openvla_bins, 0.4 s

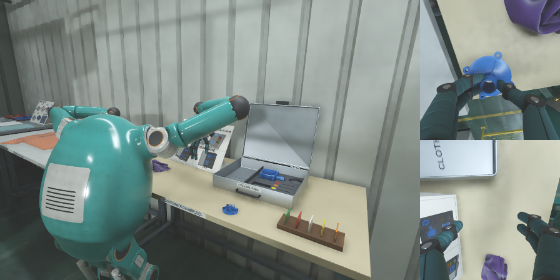R -49 72 1165, -1 97 24, -53 20 -82, 96, tips 0 -57 146, 12 56 147, -12 56 147. L -558 74 1341, -1 97 25, 68 19 -71, 19, tips 0 18 144, 12 -17 146, -12 -19 146. Base. Camera 511, 1 -97 -25

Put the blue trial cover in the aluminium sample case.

128 128 128 128 128 128 195 128 128 128 128 128 128 128 128 128 128 113 124 128 128 128 8 128 128 128 128 128 128 128 128 128 128 128 128
